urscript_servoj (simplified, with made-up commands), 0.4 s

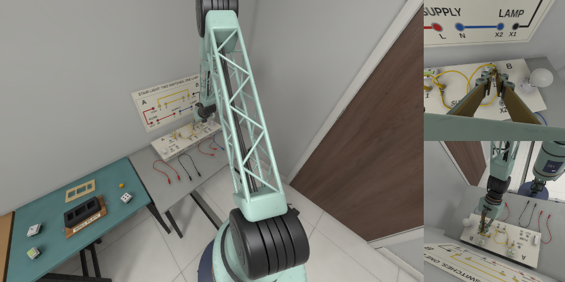R joints 28 50 114 -17 -27 7, 872 -393 927, 65 -19 -73, -28 -96 1, 11. Torso joints 197. Base. Camera 44 156 1631, 55 -47 -69, -65 -76 0
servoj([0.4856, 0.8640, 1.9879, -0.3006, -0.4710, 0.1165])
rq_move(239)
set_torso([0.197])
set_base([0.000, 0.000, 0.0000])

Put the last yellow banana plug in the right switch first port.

servoj([0.4882, 0.9065, 1.9833, -0.2944, -0.5086, 0.1127])
rq_move(255)
set_base([0.000, 0.000, -0.0001])
